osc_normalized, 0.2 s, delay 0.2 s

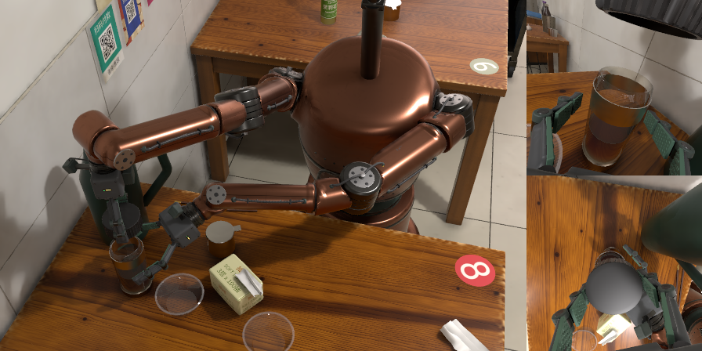R 746 -466 985, 0 -1 -100, -92 -39 0, 84. L 759 -474 843, 70 -65 -30, -68 -73 0, 113. Camera 1529 129 2045, -67 -21 -71, -27 96 -3

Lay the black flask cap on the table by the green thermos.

[-0.078, 0.049, -0.019, 0.010, 0.004, -0.029, -0.10, -0.119, 0.118, 0.050, 0.000, 0.000, 0.000, -0.68]
